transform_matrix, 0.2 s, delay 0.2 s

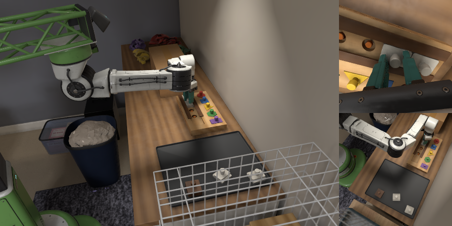R 887 138 63, 0 0 -100, -17 98 0, 29. Base. Camera 213 -928 852, 38 73 -57, 86 -50 -7
matrix: -0.985 -0.174 0.000 0.887 -0.174 0.985 0.000 0.138 0.000 0.000 -1.000 0.063; gripper: 0.029
base: 0.000 0.000 0.000

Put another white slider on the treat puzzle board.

matrix: -0.991 -0.131 0.001 0.878 -0.131 0.991 0.001 0.111 -0.001 0.001 -1.000 0.100; gripper: 0.033
